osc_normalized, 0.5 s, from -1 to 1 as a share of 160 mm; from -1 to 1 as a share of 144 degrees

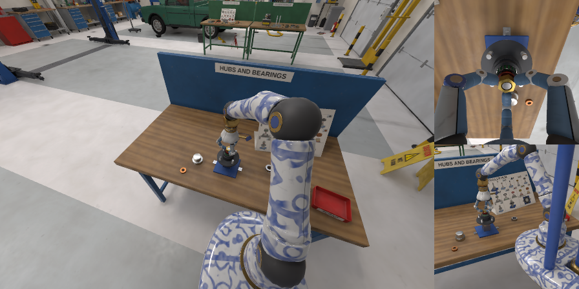R 522 124 159, 0 0 -100, -71 70 0, 30, tips 0 -23 132, 20 11 132, -19 11 133. Base. Camera 19 156 760, 67 4 -75, 6 -100 0

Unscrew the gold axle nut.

[0.000, 0.001, -0.002, 0.001, -0.001, -0.425, 0.49, 0.000, 0.000, 0.000, 0.000, 0.000, 0.000, -0.003, -0.001, -0.006, 0.000, 0.000, 0.000]
